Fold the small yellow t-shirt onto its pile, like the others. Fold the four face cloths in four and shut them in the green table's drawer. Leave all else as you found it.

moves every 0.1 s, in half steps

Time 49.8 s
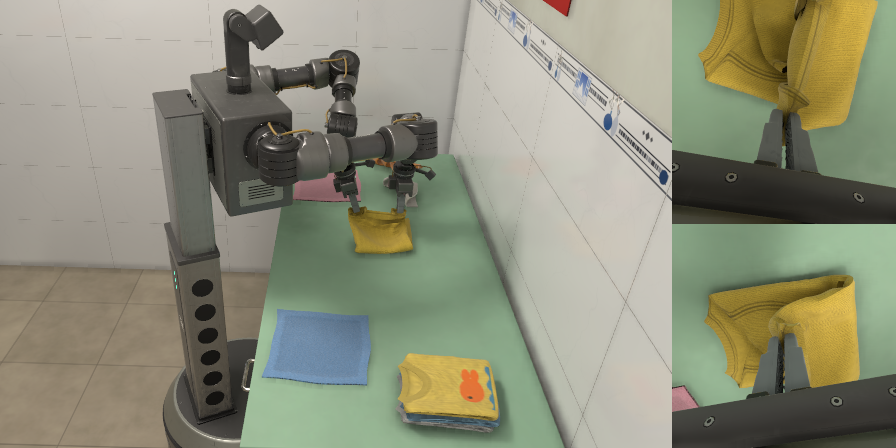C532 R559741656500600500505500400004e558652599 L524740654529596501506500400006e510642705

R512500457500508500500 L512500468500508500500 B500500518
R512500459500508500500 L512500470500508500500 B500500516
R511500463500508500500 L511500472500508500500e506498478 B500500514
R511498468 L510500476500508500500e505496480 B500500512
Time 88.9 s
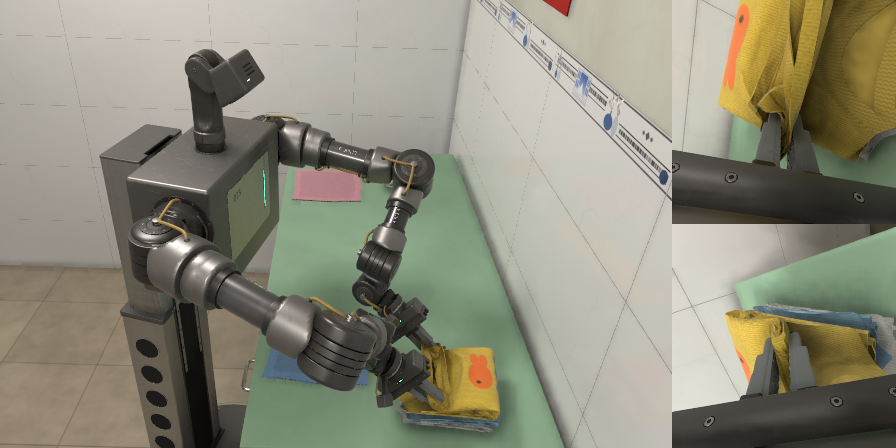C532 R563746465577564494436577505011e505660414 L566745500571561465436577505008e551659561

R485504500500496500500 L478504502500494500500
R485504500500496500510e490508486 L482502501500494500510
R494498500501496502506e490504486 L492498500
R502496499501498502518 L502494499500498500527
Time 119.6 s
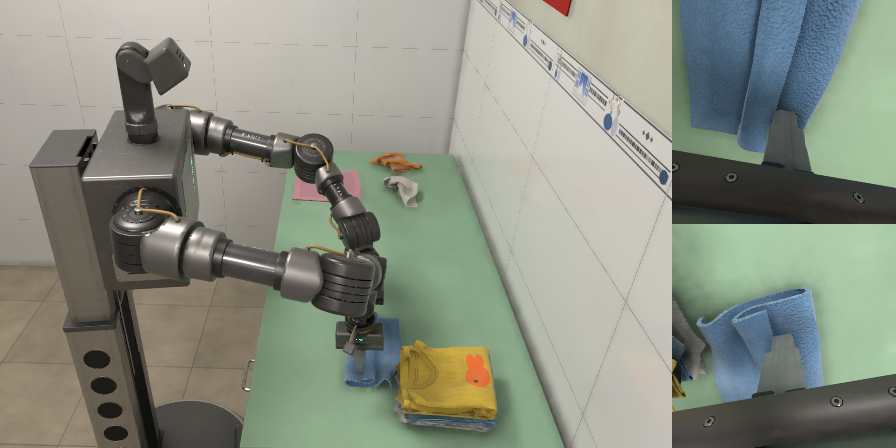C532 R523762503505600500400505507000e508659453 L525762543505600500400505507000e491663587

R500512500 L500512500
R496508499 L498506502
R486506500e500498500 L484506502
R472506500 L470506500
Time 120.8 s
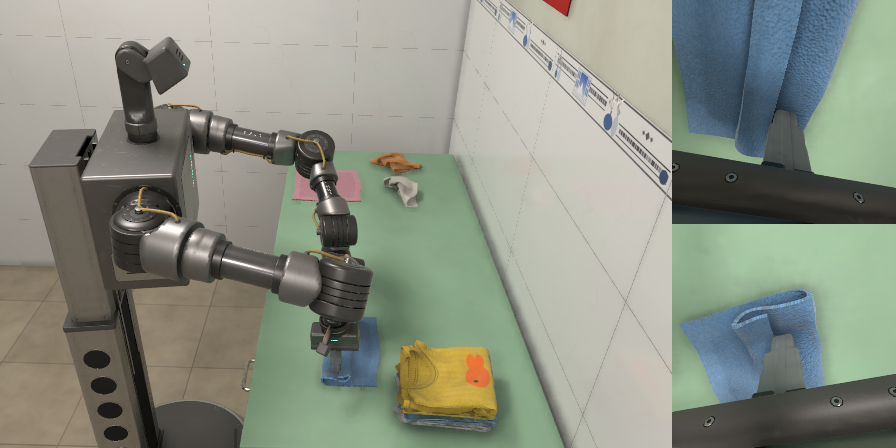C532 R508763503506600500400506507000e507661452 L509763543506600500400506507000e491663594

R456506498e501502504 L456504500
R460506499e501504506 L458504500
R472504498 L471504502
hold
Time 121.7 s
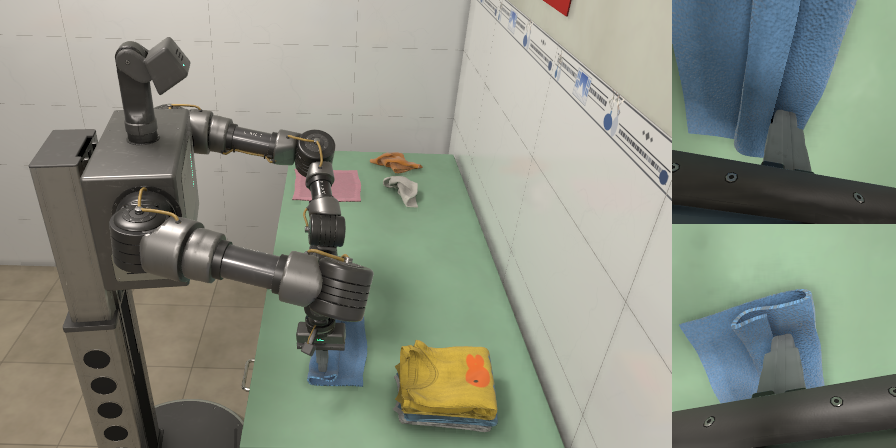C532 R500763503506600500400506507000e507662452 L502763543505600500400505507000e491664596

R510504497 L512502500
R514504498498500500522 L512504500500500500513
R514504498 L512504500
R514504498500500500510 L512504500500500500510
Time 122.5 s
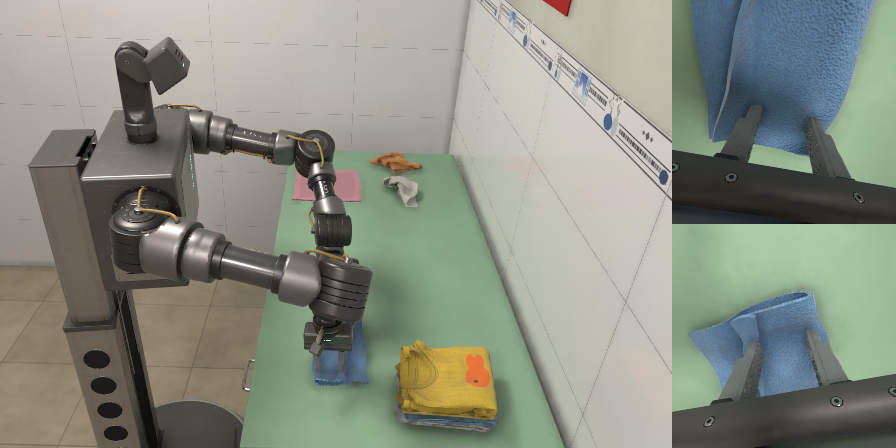C532 R504763503505600500400505507046e507661452 L506763543505600499400505507046e491664595

R514504498 L516502502
R512504498500500500509 L514504502500500500509
R514504498 L514502500
R512504498500500500510 L514504500500500498510
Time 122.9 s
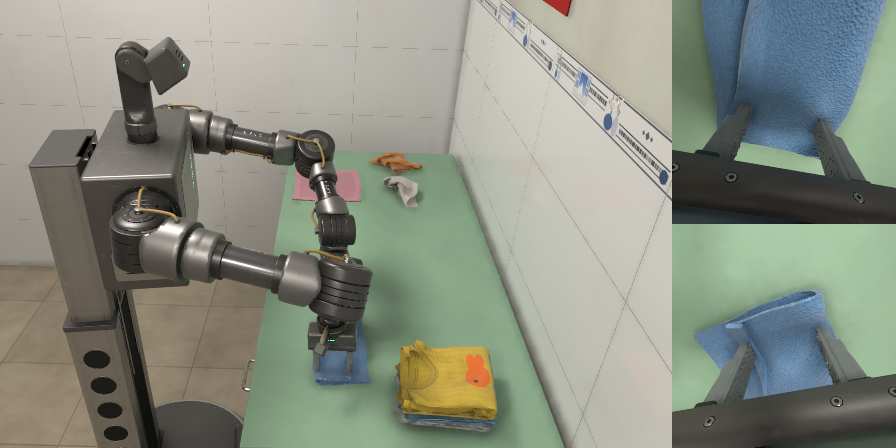C532 R507763502505600500400505507065e507661451 L508763543505600499400505507065e491663594

R514504498 L514502500
R512504498500500500510 L514502500500500498509
R514502498 L514502500
R512502498 L514504500
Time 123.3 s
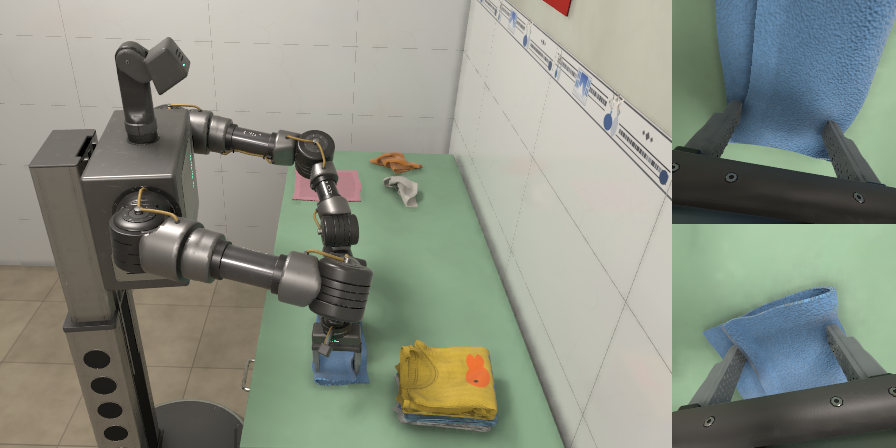C532 R509763502505600500400505507085e507661451 L511763543505600499400505507084e491663593

R510502497498500500497
R506500497500500500491 L506500503500500500492
R501486490 L500486516
R499470480500500502493 L498470530502500502490
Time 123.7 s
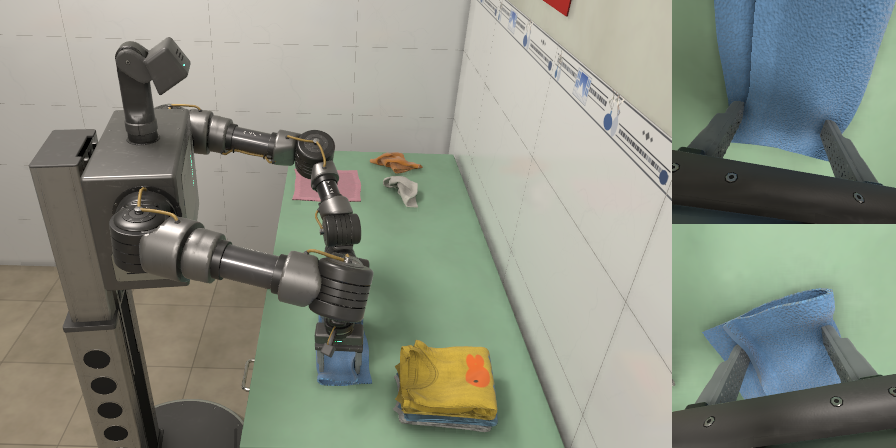C532 R511762502504600500400504508076e507660450 L512762543504600499400504507076e491663594

R498458473499498504500 L495458540501500504493
R498452471499500506491e494456469 L493452539501500506486
R496452471 L492452541
R498456473499500504500 L493456537499500504500
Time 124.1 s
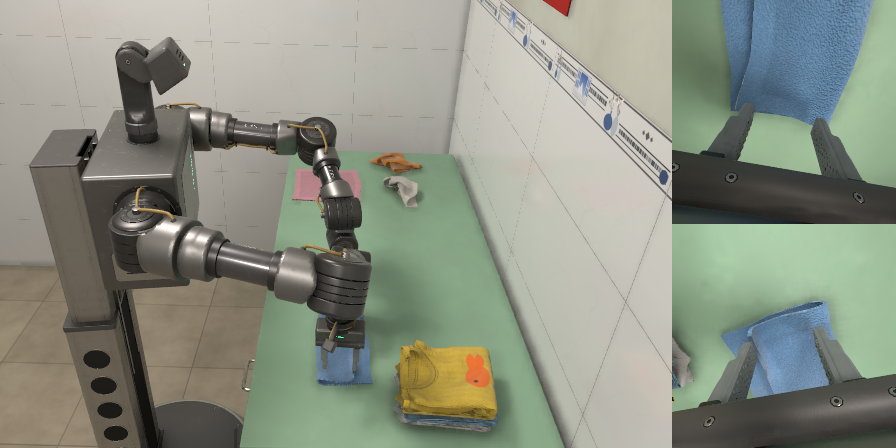C532 R510754496502600500400502507060e506653445 L511754551502600500400502507060e492656601

R497472481 L496472526499500504500
L498488512
R500498500500500502500
L500500500
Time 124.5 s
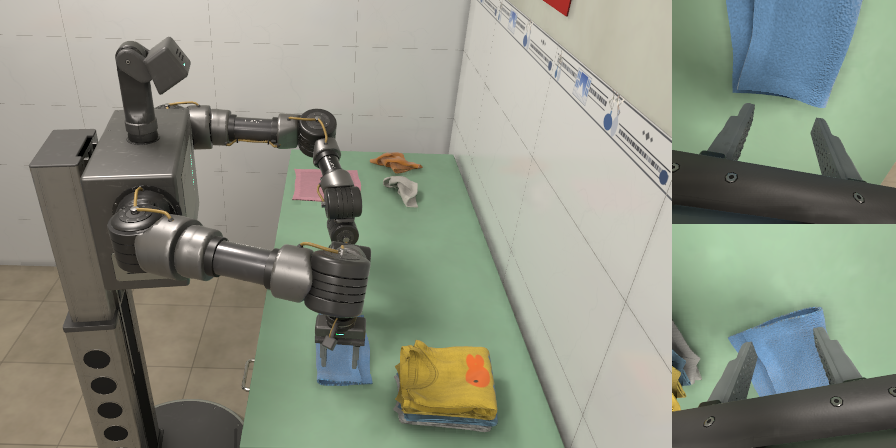C532 R510750494500600500400500507060e505650442 L510750554500600500400500507060e492653605

hold
hold
R500502502500484500500 L500498512500500500497
R502502502500470500497 L501494522
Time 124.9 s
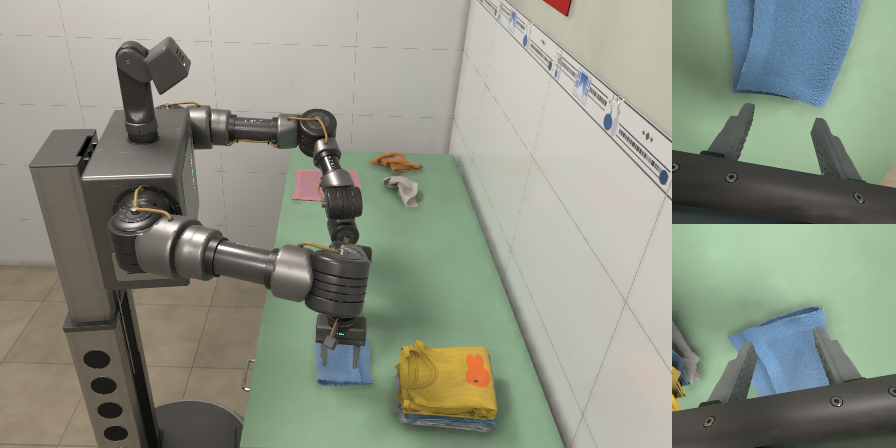C532 R510750494500600500400500505060e505650442 L510750554500600500400500507060e492653606

R503504505500460500500 L502492533
R505502507500458500500 L502490533500498500496
R503504506500458500500 L502490533
R503504505500458500497 L502490533500498500497
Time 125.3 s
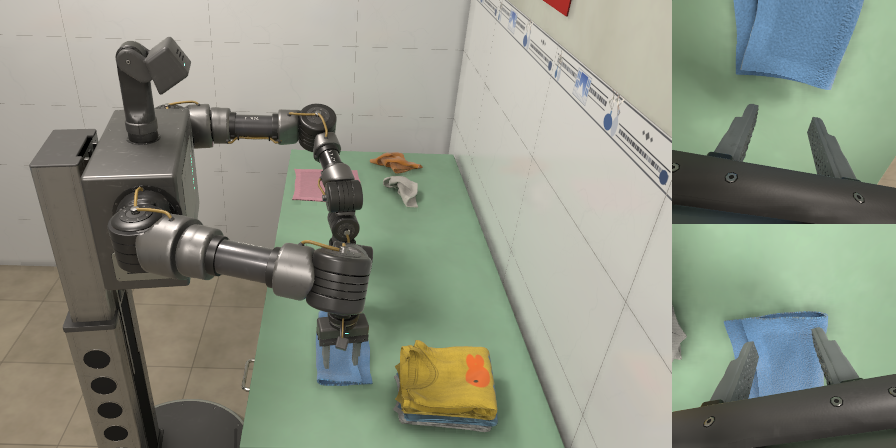C532 R511751495500600500403500478057e506650444 L511748561500600500400500506053e492651611

R504504503500458500500 L504492533
R505502505500458500500e503494506 L504492533500498500500
R505502505500458500500 L502492531
R503502506500460500496 L502490533500498500495
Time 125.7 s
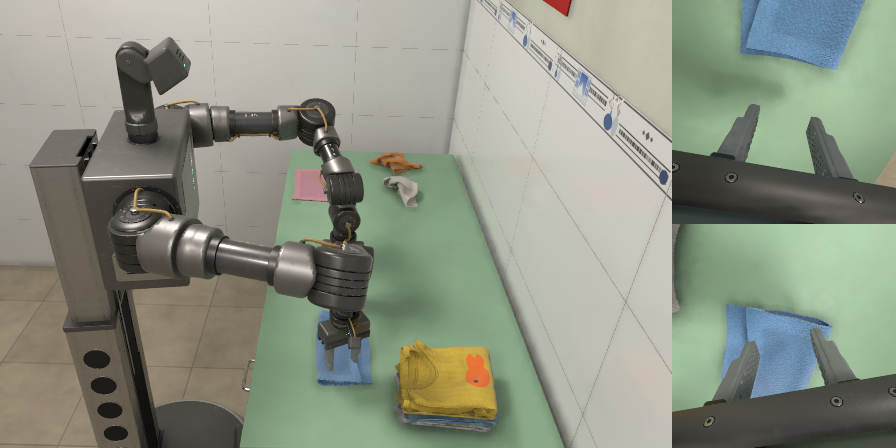C532 R512752496500600500412500452054e506649445 L511747567500600500400500505050e491650617

R501504504500460500500 L502490533
R501504504502458500500e503490510 L502490533500498500500
R503504505502458500500 L502492531
R505502505500458500497 L502492531500498500495
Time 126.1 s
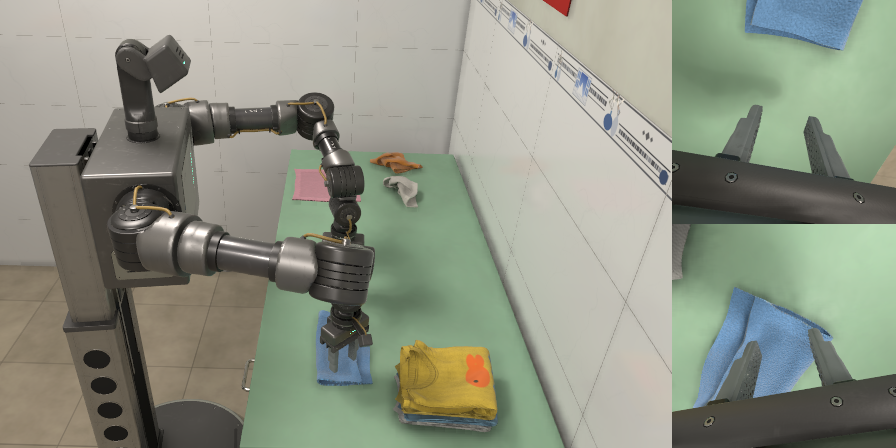C532 R512752497499600500429500430050e507648447 L512745573500600500400500504045e490648623

R503504505500460500500 L502494533
R503502505500460500500 L504490533500498500500
R503502505500458500500 L504490533
R503504505500458498496 L502490531502498500495
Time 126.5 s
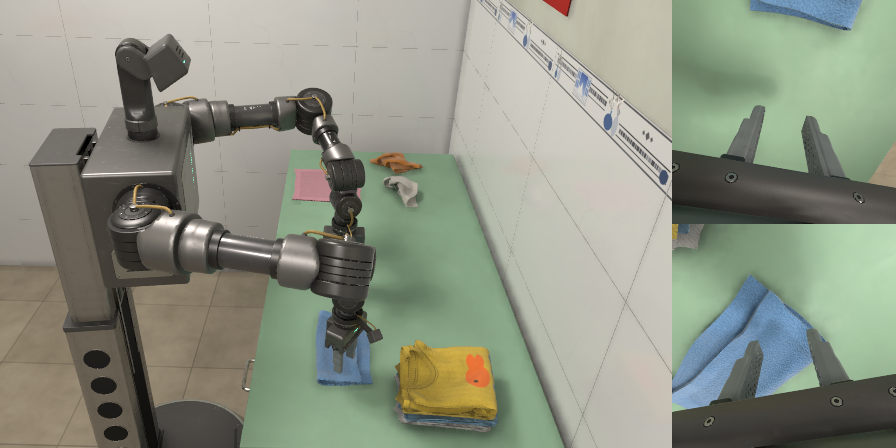C532 R513753498499600500451500413047e507647449 L512743579500600500400500503040e489646628

R503504505500458498500 L502492531
R503504505500460500500 L502492531500498500500
R503502505500460500500 L502492533
R503502506500460500497 L502490533500498500495
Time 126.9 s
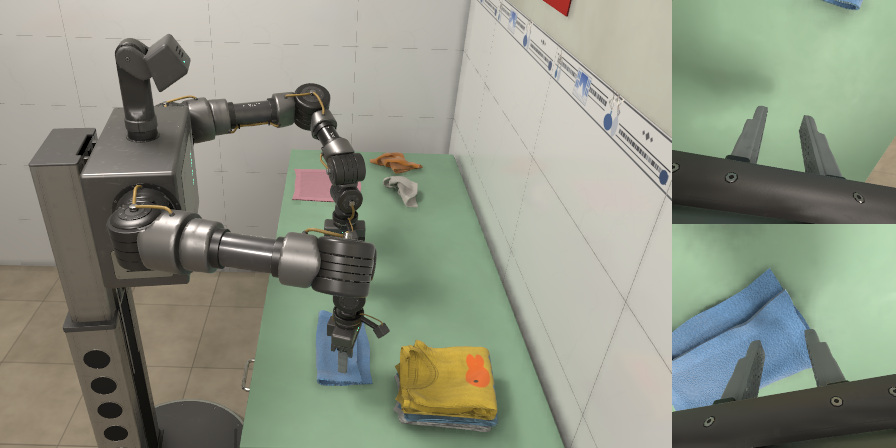C532 R514754498500600500473500404043e508647450 L513742584500600500400500502035e487645633

R503502506500458500500 L502490533
R503506505500460500500 L502492529500498500500
R504524503500474500500e502522502 L501494520
R502540500e500546498 Le494502511
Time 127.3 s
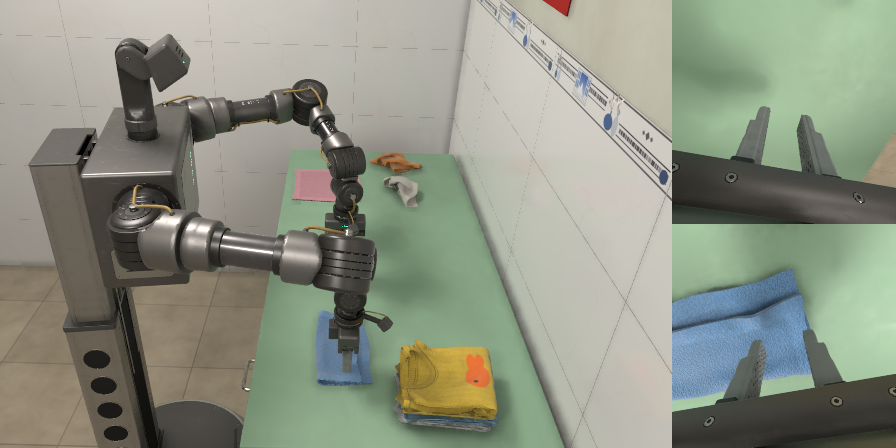C532 R514754499500600500499500400040e508648452 L513740590500600500400500501030e485644637

R500542500e499550496
R500526498e497536492
R498518500
R498516500
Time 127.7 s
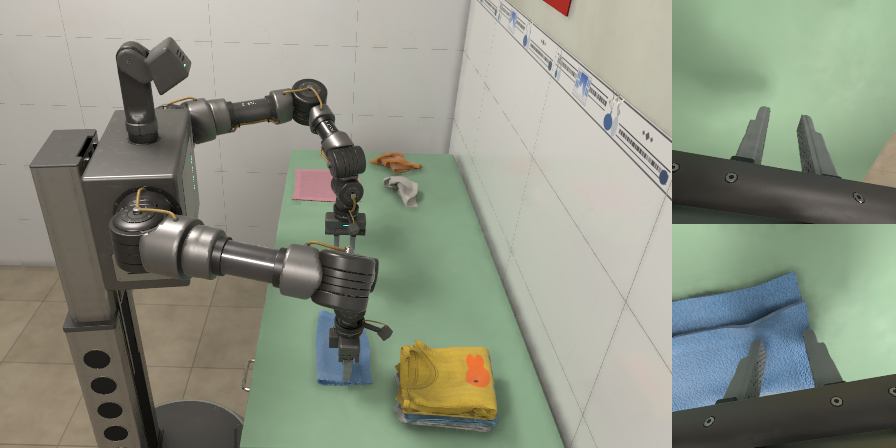C532 R514761499500600500501500400040e508656451 L513740590500600500400500501030e485644637

R500516502
R500514500
R500510500
R500506500500500500493
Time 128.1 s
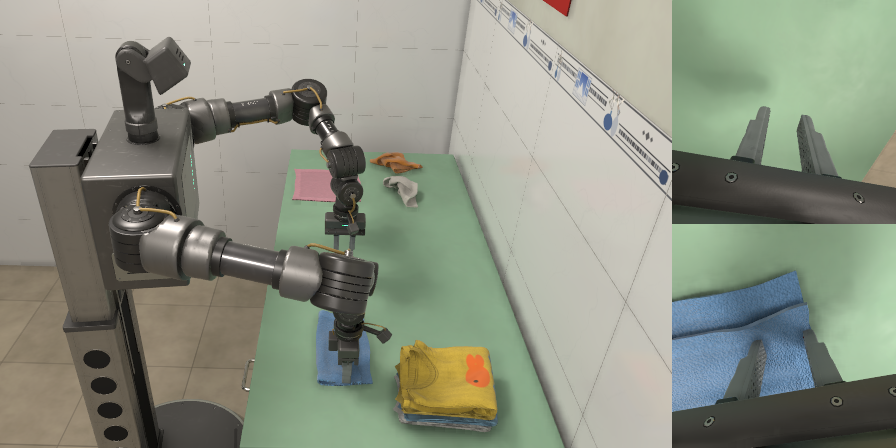C532 R514763500500600500501500400040e508657451 L513740590500600500400500501030e485644637

R500506502
R499506504500500500490
R499506506
R499506506500500500490
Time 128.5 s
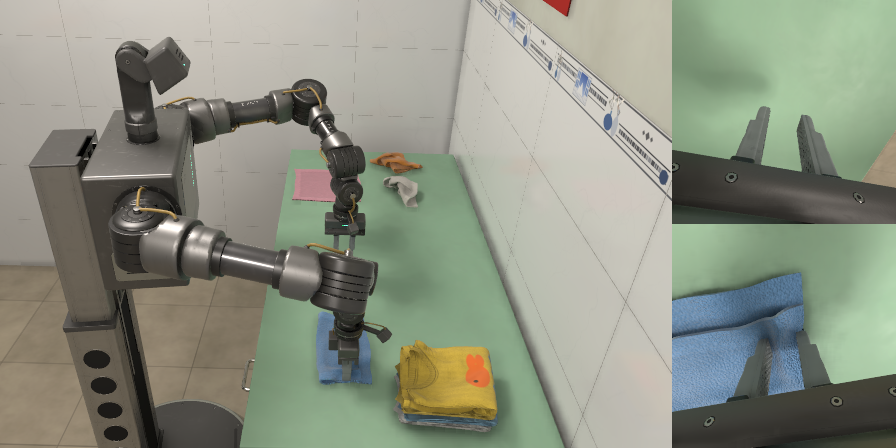C532 R514764500500600500501500400027e508657452 L513740590500600500400500501030e485644637

R499506508
R499506506500500502491
R499506508
R499506506
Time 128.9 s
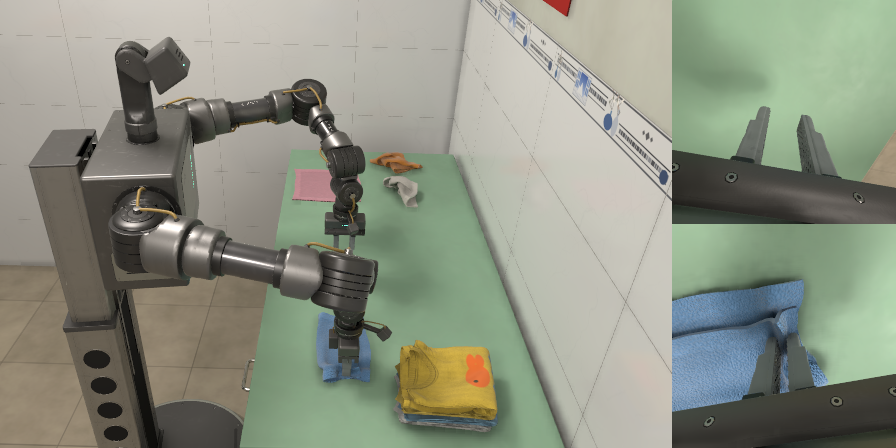C532 R514763501500600500501500400009e508658453 L513740590500600500400500501030e485644637

R499506508
R499506508
hold
R497506504
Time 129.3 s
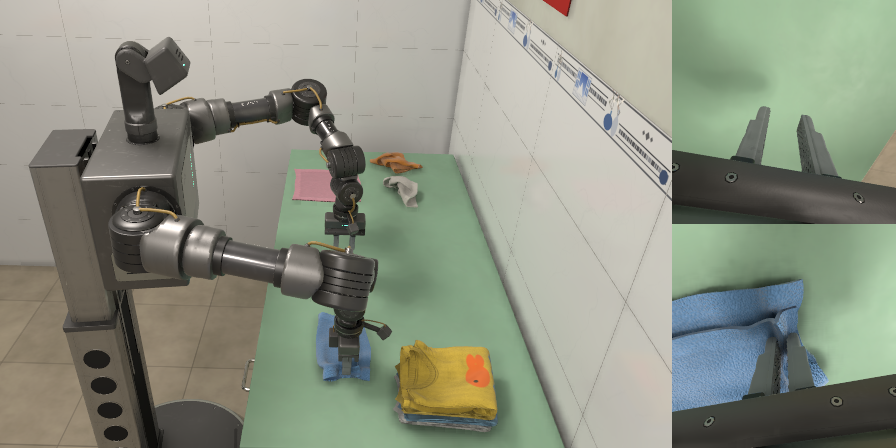C532 R514763502500600500501500400009e508658454 L513740590500600500400500501030e485644637

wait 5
L502502500
hold
hold
L502500500
hold
hold
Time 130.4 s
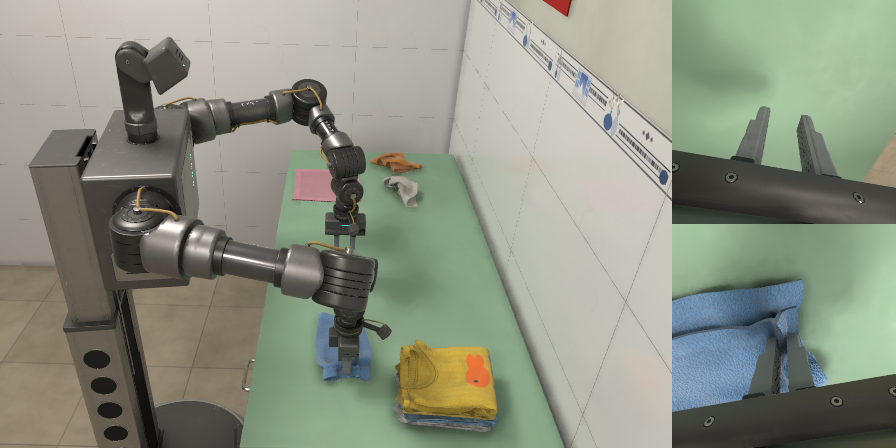C532 R514763503500600500501500400009e508658454 L513740590500600500400500501030e485644637

R500498500
R502490498
R505484497
R506482497500500500495
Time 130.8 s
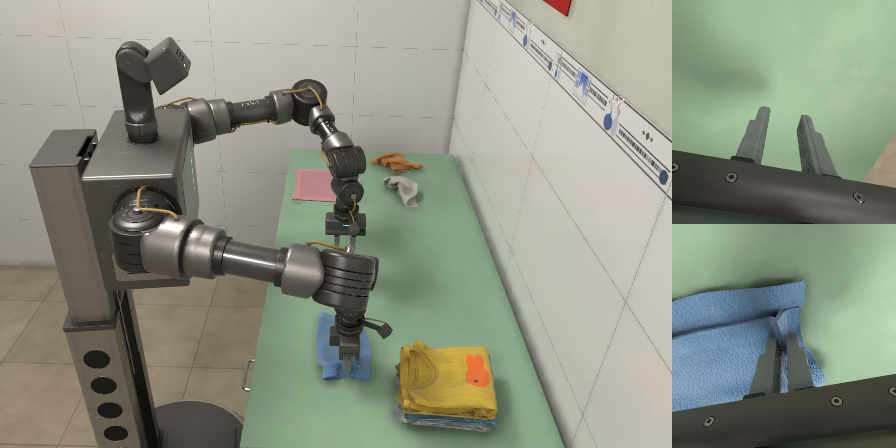C532 R515762502499600500501500400008e508657454 L513740590500600500400500501030e485644637

R508486497
R512494500
R514498500
R514500502
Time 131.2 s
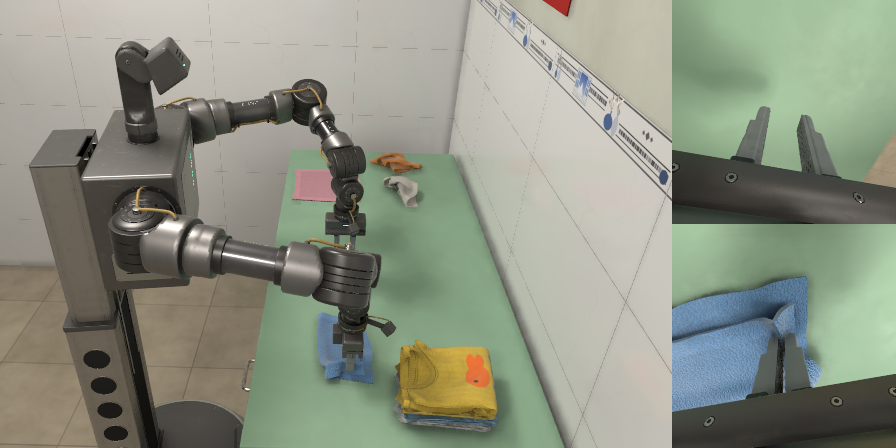C532 R517760502499600500501500400005e508655453 L513740590500600500400500501030e485644637

R514500500
R514502500
R508506501
R504512503
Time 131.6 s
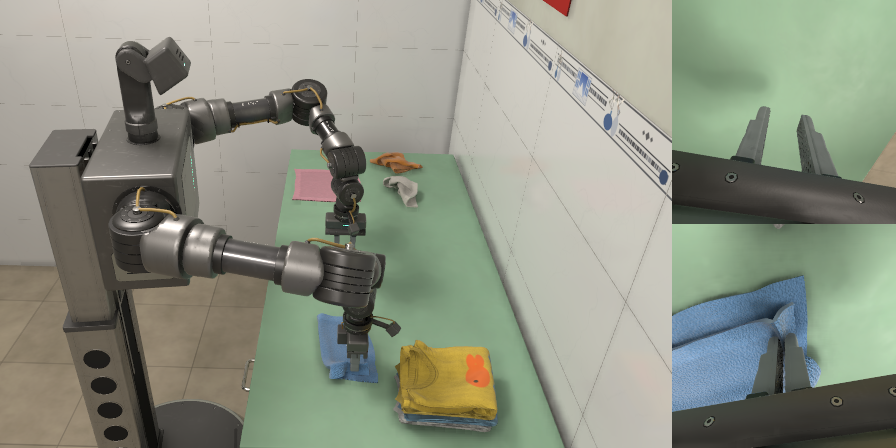C532 R519761502499600500501500400005e508656454 L513740590500600500400500501030e485644637

R500514502
R500514502
R500510502
hold
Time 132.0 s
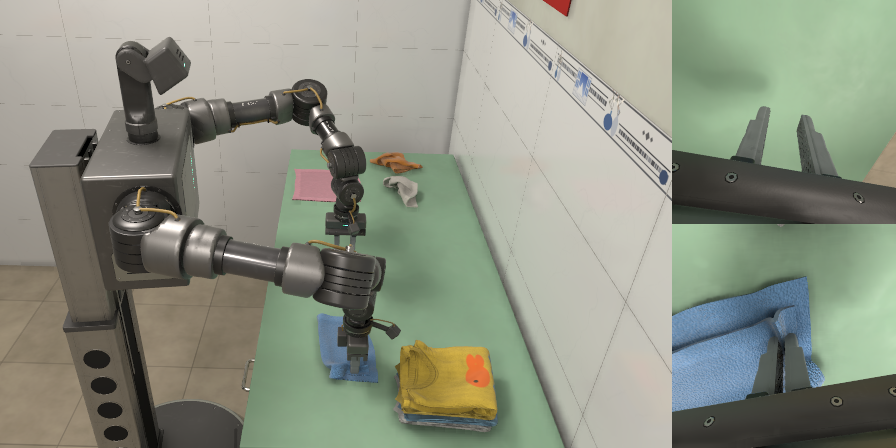C532 R519763502499600500501500400005e508657455 L513740590500600500400500501030e485644637

hold
R500504500
R500506500500500500510
R499506496500500500505
R499504492502500500515
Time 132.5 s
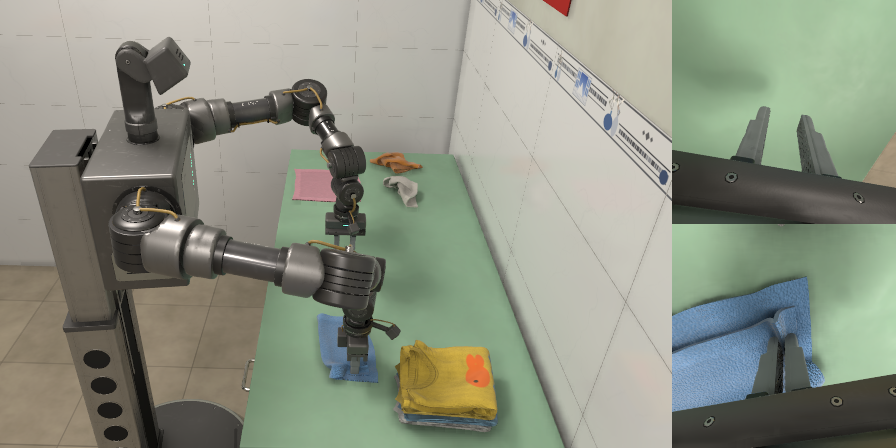C532 R519763502500600499501499400010e508658455 L513740590500600500400500501030e485644637

R498504488
R498504486500500500514
R498504488
R498504488500500500510
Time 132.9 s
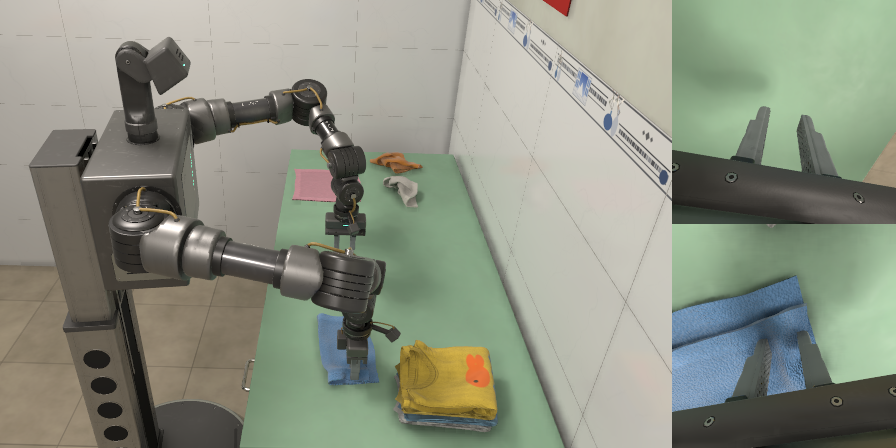C532 R519763501500600500501500400029e508657453 L513740590500600500400500501030e485644637

R498504488
R498504488500500500510
R498504486
R498504488
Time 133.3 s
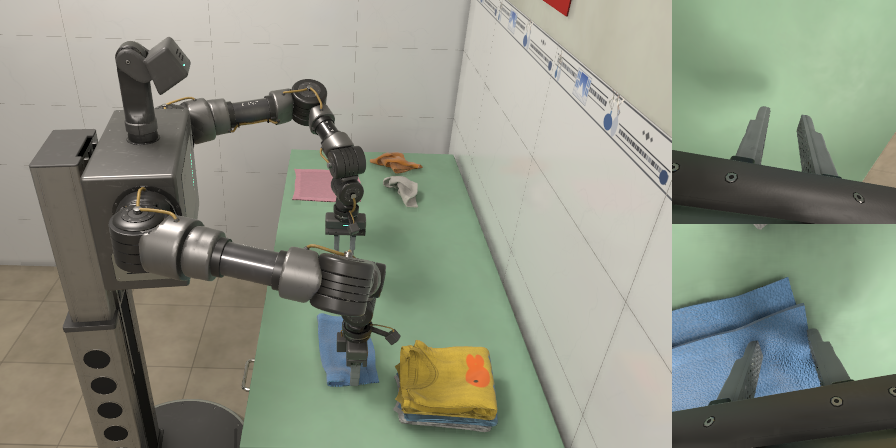C532 R519763498500600500501500400048e507657451 L513740590500600500400500501030e485644637

hold
R499500496500500500497
R500484502
R499466508500500500493e505470509
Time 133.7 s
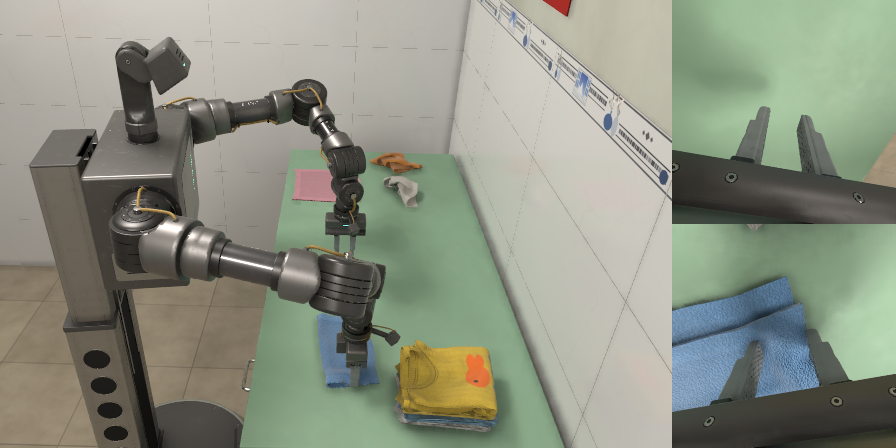C532 R519763498500600500501500400045e507657450 L513740590500600500400500501030e485644637

R498452514e505460509
R498450518500502500500
R498464516500516500500
R500484514500530502500
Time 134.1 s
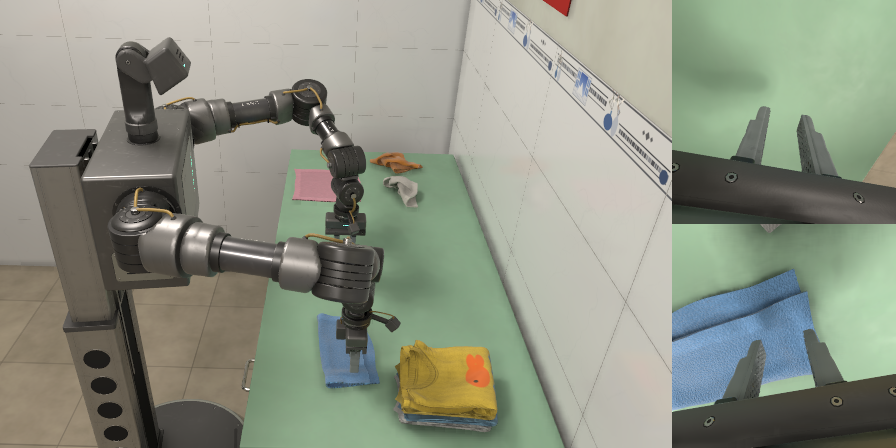C532 R519755500500600500500500400041e508650451 L513740590500600500400500501030e485644637

R502496512500538502500
R503500510498540500496
R500498512498542500500
R500498512500542500500
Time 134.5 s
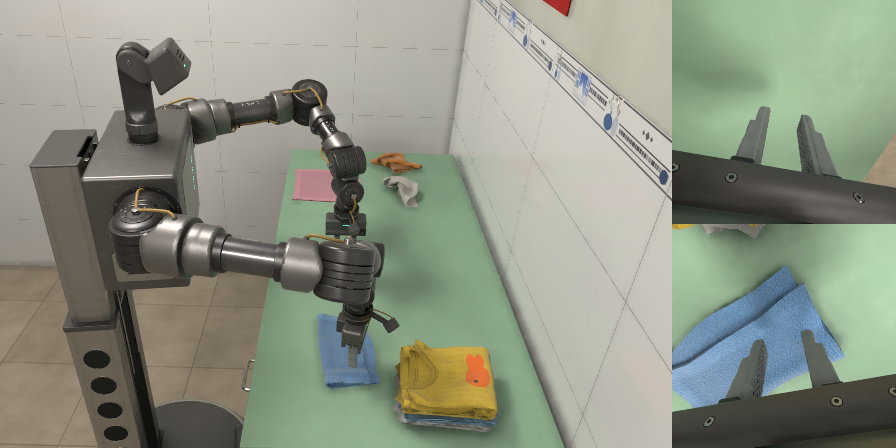C532 R519754503500600500472500404037e508652453 L513740590500600500400500501030e485644637

R500498512500542500500
R502498512500540500500
R502496512500542500500
R500496512500542500500
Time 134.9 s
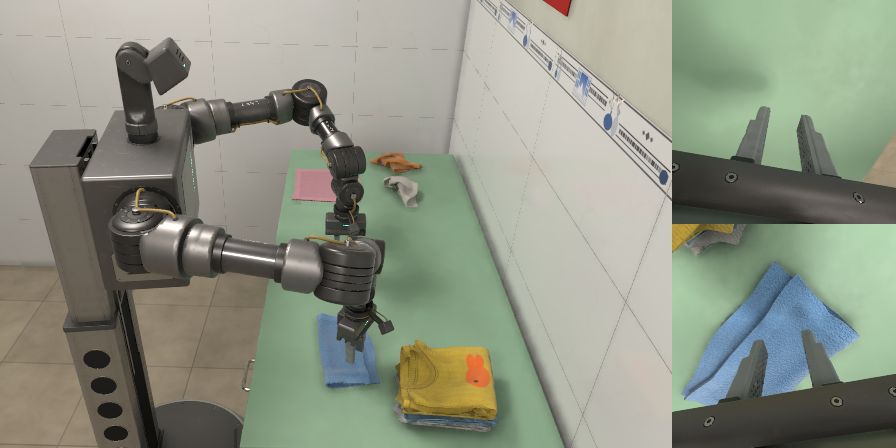C532 R519753505500600500447500415037e508653454 L513740590500600500400500501030e485644637

R500498512500542500497
R500498512500540500500
R500498512500540500500e501500508
R500498512500540500500
